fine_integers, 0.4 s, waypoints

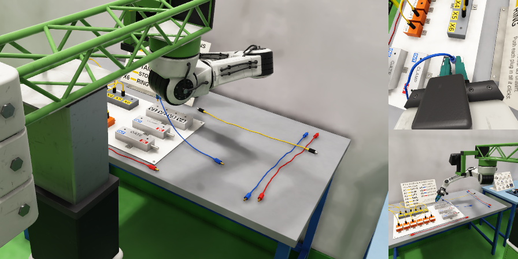R 754 313 955, -24 66 -71, 94 34 0, 15. Base. Camera -636 -585 1813, 76 39 -53, 50 -86 8
75363,31270,95510,-13959,-19954,-5791,1455,0,0,0

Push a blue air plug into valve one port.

75363,31403,93971,-14073,-19895,-5849,0,3,1,2
